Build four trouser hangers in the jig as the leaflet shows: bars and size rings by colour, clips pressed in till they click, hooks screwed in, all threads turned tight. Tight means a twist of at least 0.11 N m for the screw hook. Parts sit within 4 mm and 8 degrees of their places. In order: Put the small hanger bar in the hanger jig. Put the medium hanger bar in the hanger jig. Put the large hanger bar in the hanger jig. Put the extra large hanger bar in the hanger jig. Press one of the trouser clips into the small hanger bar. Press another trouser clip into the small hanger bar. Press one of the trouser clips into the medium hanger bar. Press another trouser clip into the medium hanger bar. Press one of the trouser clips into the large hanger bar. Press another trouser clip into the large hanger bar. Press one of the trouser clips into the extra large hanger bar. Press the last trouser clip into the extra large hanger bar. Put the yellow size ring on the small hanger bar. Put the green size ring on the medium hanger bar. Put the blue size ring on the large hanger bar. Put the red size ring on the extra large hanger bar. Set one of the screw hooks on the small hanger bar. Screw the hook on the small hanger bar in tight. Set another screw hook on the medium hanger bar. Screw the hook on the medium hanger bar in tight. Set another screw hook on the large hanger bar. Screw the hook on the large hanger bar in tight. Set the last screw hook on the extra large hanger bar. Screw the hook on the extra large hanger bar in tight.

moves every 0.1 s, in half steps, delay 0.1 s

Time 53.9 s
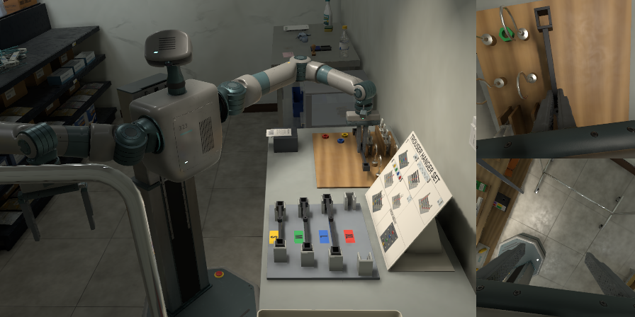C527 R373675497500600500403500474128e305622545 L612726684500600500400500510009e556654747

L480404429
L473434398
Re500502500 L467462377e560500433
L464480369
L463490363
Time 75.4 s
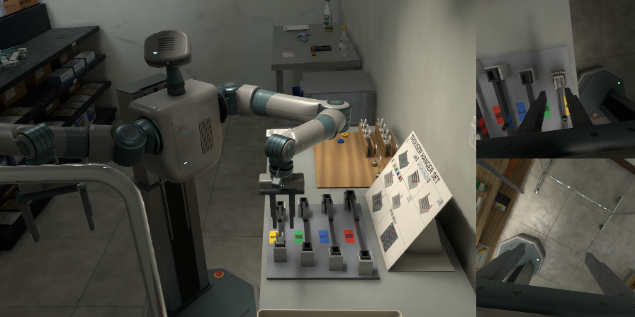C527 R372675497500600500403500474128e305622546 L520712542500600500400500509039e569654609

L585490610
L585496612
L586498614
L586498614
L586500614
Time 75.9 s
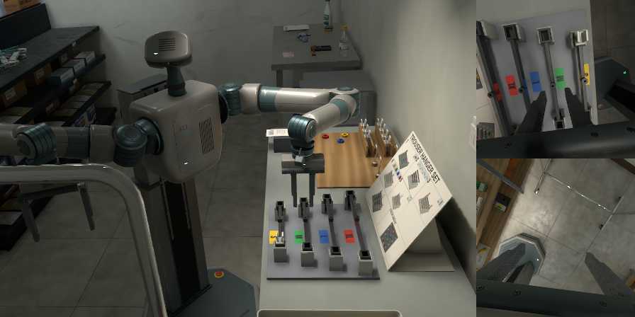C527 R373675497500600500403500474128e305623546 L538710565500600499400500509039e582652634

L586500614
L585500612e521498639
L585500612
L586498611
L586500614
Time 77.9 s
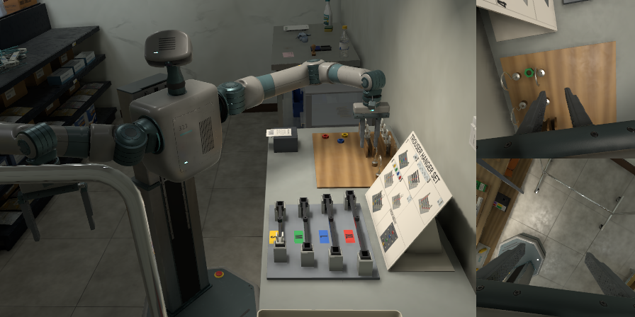C527 R373675497500600500403500474128e305622546 L615710661499600500400499510039e570654731

L585498610501502499500
L585500610
L583502608
L580504603500500497500
L569508591
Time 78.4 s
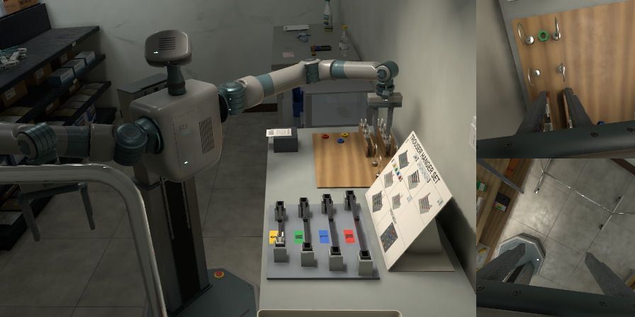C527 R373675497500600500403500474128e305622546 L633711685499600500401499511039e567654736

L554512572
L535514547
L520514526
L509510511
hold
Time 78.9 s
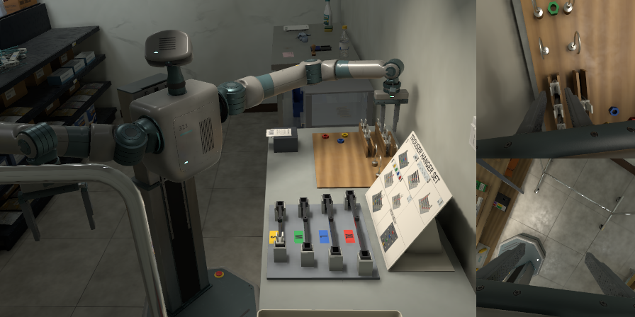C527 R373675497500600500403500474128e305622546 L643714698500600500401500511039e567655735

hold
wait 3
L497498500
L496498499
hold
hold
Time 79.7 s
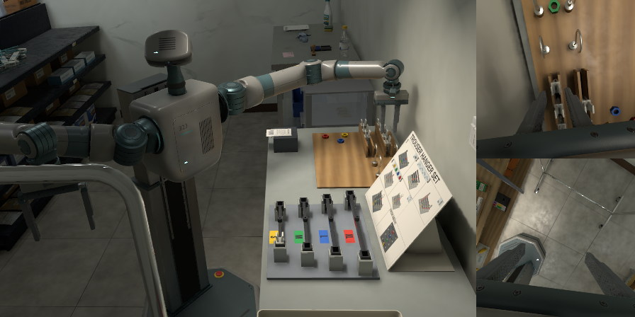C527 R373675497500600500403500474128e305622546 L643715698500600500401500511039e567655735

hold
L497508500
L497520500
L497536500
L497544500
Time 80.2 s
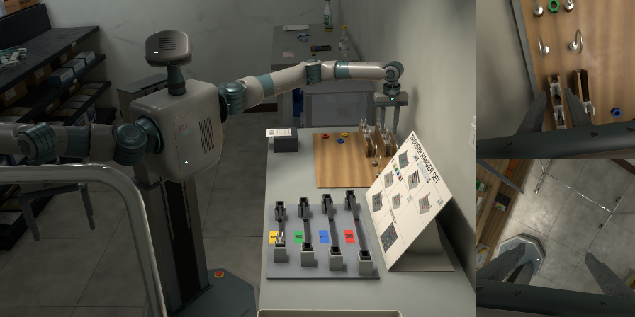C527 R373675497500600500403500474128e305622546 L643717697500600500401500511039e567655735

L499544501
L499536501
L499524501
L497514500
L497506500
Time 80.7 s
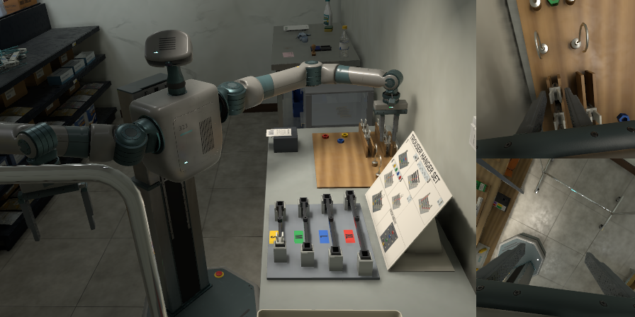C527 R373675497500600500403500474128e305622546 L643725697500600500401500511039e567656735

hold
hold
L499498501500500500460
hold
L499498499
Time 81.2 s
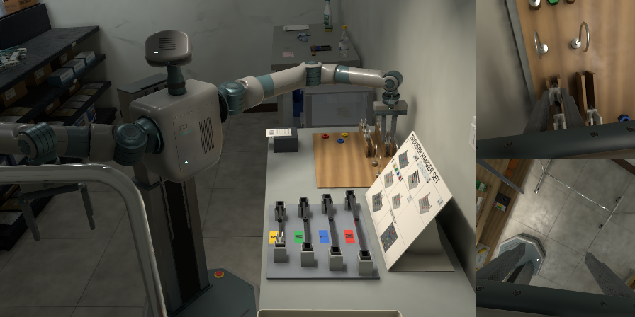C527 R373675497500600500403500474128e305622546 L643726697500600500401500511022e567657735

hold
hold
hold
L499482501
L499462501
L499426501e503482500
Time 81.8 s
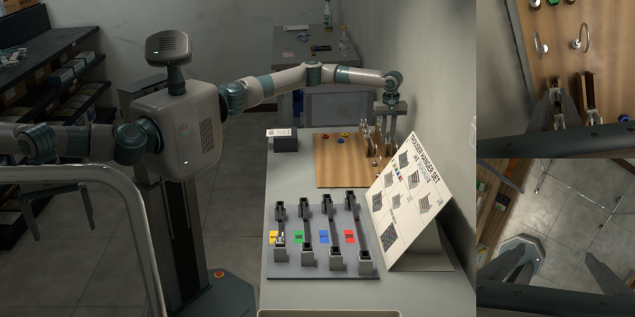C527 R373675497500600500403500474128e305622546 L643726697500600500401500511021e567657735

L496398499e504478496
L485380490e504476496
Re501498501 L472382478e504480496
L448404454
L425432434
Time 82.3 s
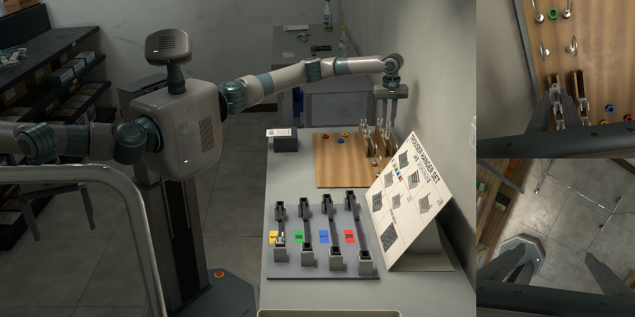C527 R373675497500600500403500474128e305621546 L642705696501600500401501511021e567652735

L409462419
L400482414
L397496408
L397500408
L395500407499498504500
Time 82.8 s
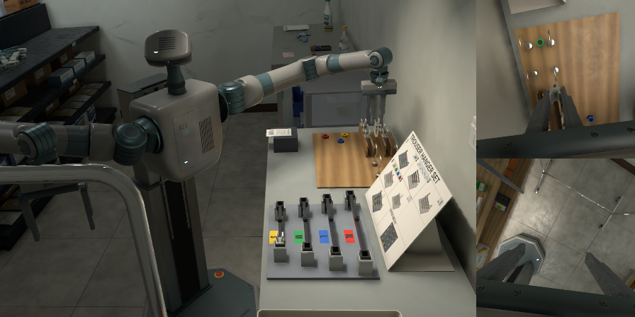C527 R373675497500600500403500474128e305621546 L624696679501600501401501511021e566652737

L395500407
L395500407
L398500407e522494469
Re500506497 L397500408e526492462
L397500408e531490453
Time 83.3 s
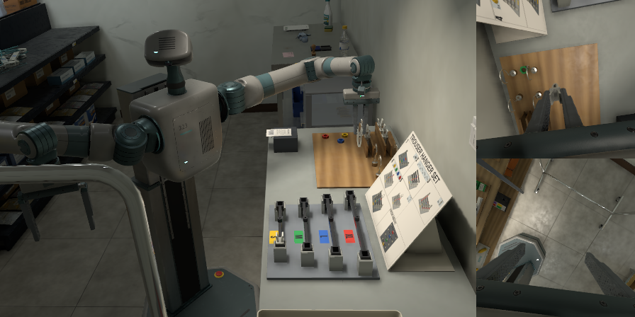C527 R373675497500600500403500474128e305621546 L602696659501600501400501510021e568652733

L397502408
L397500406
L397500406
L395500407
L397500408499498501500
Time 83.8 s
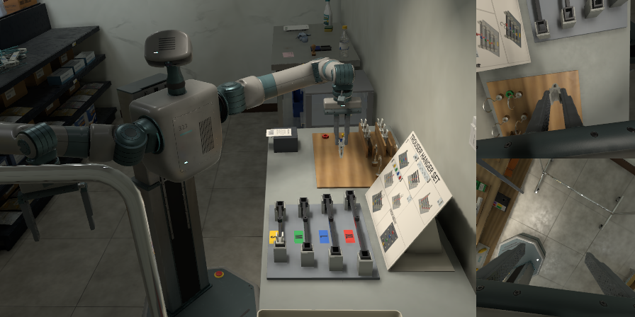C527 R373675497500600500403500474128e305622546 L580696639501600501400501510021e576650721

L397500408e542484393
L397500408
L397500408
L397500411
L397500411
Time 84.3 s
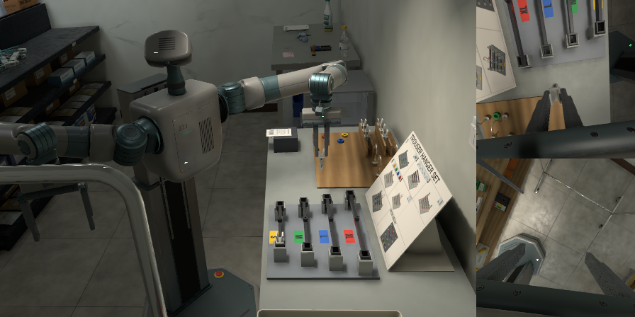C527 R373675497500600500403500474128e305622546 L558696619501600500400501509021e585647696

L397500411
L396500413
L393500419e494476350
L393502424
L403516435
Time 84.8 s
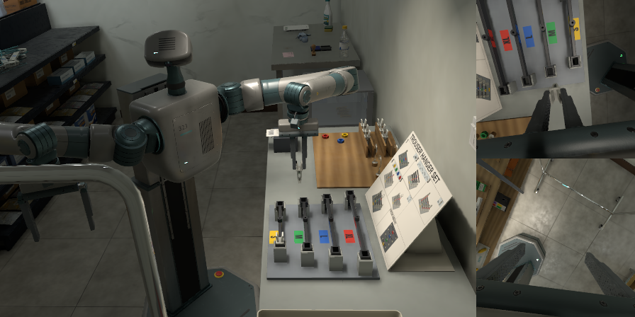C527 R373675497500600500403500474128e305622546 L536697599501600501400501509021e588643664

L416534450
L444544469
L469544486
L487534497
L496524502
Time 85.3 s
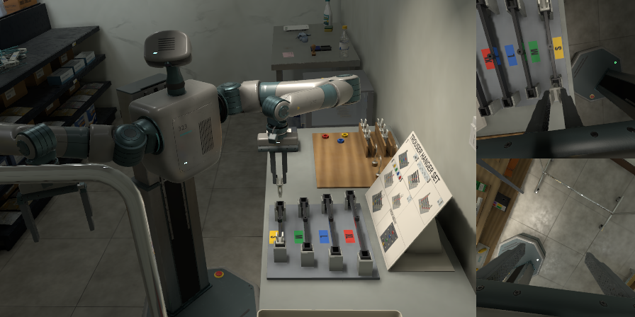C527 R373675497500600500403500474128e305622546 L520703588500600500400500509021e584644642

hold
hold
hold
L500500503
hold
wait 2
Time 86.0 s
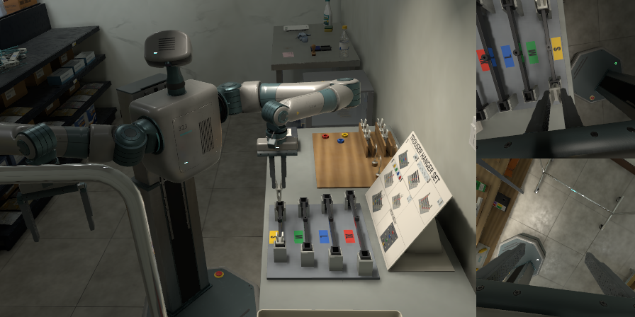C527 R373675497500600500403500474128e305622546 L519707588500600500400500509021e584646642

hold
L502498504
hold
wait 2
L500508503
L500518503
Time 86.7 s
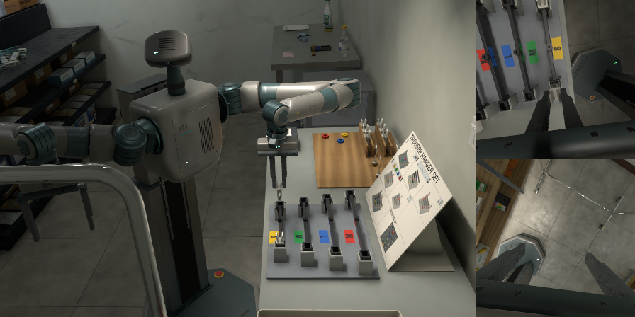C527 R373675497500600500403500474128e305622546 L519707588500600500400500509021e584646642

L502526504
L502526504
L500518503
hold
hold
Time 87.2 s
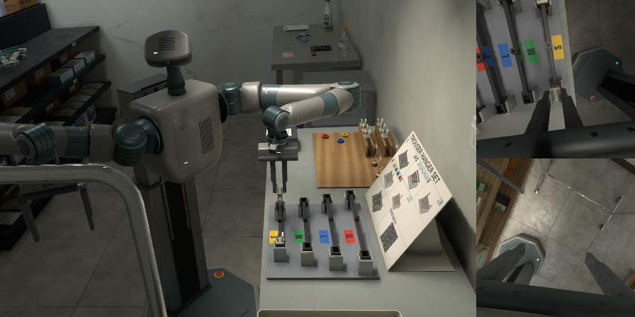C527 R373675497500600500403500474128e305622546 L520712588500600500400500509021e585650642

hold
L499508504
L500518503
L500532503
L500542503
L500544503
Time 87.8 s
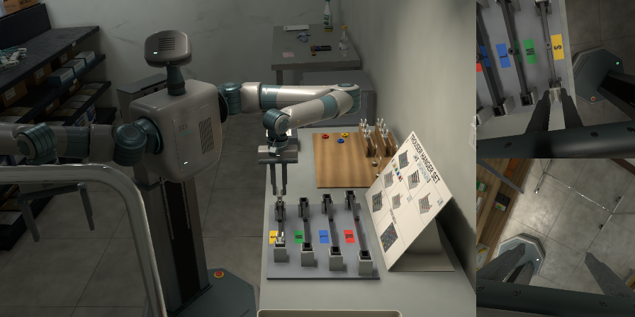C527 R373675497500600500403500474128e305622546 L519715588500600500400500509021e585652642

L500540503
L500534503
L499528504
L500522503
L500524503
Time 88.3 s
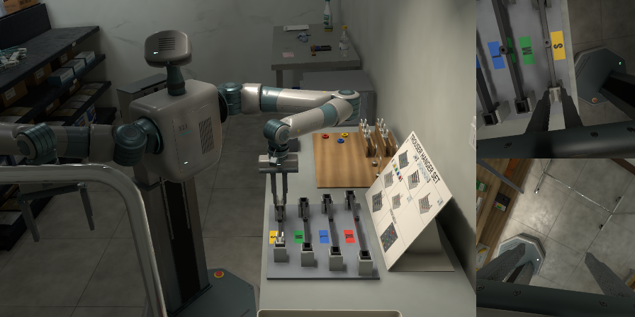C527 R373675497500600500403500474128e305622546 L520723588500600500400500509021e585658642

hold
hold
L500514503
L500504503
L500496503
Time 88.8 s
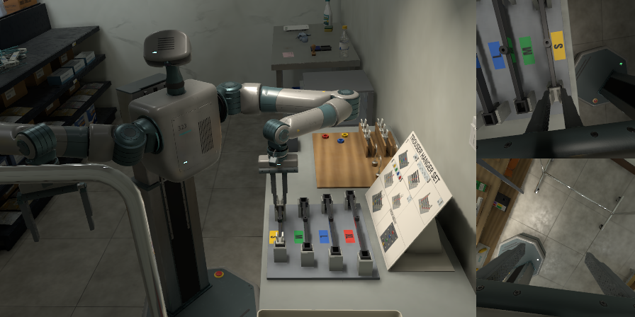C527 R372675497500600500403500474128e305622545 L520723588501600500400501509021e585658643

L500488503
hold
hold
hold
hold
